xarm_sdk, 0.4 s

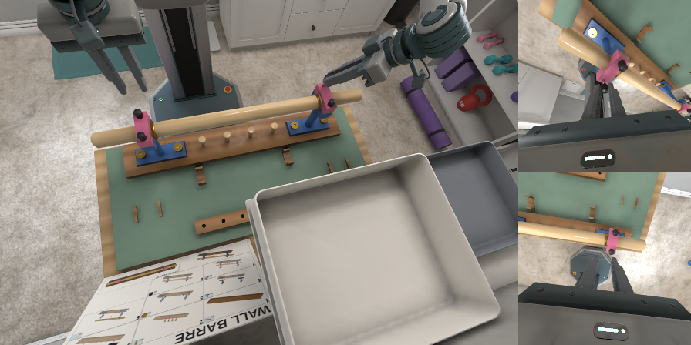R 468 -112 329, 0 0 -100, 0 -100 0, 30. L 471 381 252, -36 -37 -86, 71 -70 0, 18. Base. Camera 838 16 772, -27 18 -95, 25 96 11
right.set_servo_cartesian([468.4, -112.5, 328.7, 179.9, 0.0, 0.2])
right.set_gripper_position(199)
left.set_servo_cartesian([471.4, 380.7, 252.4, 179.7, 30.8, 45.1])
left.set_gripper_position(117)
base.move(0.0, 0.0, 0.0)

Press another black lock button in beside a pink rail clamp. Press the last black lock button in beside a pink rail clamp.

right.set_servo_cartesian([468.7, -112.0, 330.3, 179.9, 0.0, 0.2])
left.set_servo_cartesian([471.7, 380.7, 248.9, 179.7, 30.8, 45.1])
left.set_gripper_position(0)
